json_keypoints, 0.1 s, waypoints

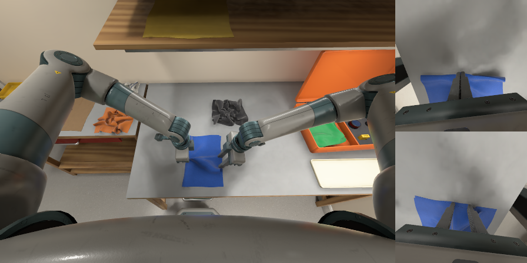R 408 -110 816, 1 28 -96, -100 0 -1, 39. L 418 52 814, 0 -5 -100, 100 2 0, 2. Base. Head 0 58. Camera 124 -1 1536, 53 0 -85, 0 -100 0
{"right": {"points": [407.6, -143.5, 931.2, 438.0, -110.2, 816.1, 378.6, -110.0, 815.8]}, "left": {"points": [417.7, 57.7, 933.4, 428.4, 51.8, 813.5, 406.8, 51.4, 813.6]}, "base": [0.0, 0.0, 0.000], "head": [0.000, 1.014]}

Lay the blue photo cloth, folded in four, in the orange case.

{"right": {"points": [407.7, -144.1, 930.2, 436.0, -110.9, 815.2, 381.6, -110.5, 814.7]}, "left": {"points": [417.0, 57.7, 932.5, 427.1, 52.0, 812.6, 406.2, 51.5, 812.7]}, "base": [0.0, 0.5, 0.000], "head": [-0.003, 1.013]}
